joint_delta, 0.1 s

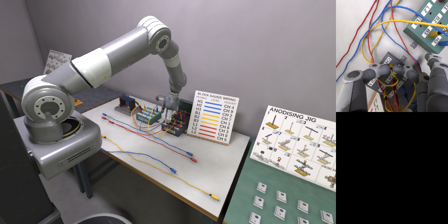R joints 20 60 28 83 -34 56 -45, 669 22 78, -8 17 -98, 78 62 4, 5, tips 0 -16 159, 30 95 176, 0 11 161, -30 95 176. Torso joints 849. Camera -100 -551 667, 70 52 -49, 61 -79 4

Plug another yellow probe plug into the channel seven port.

R501496501504501501499495t500519487i500499500m500469477r500500500
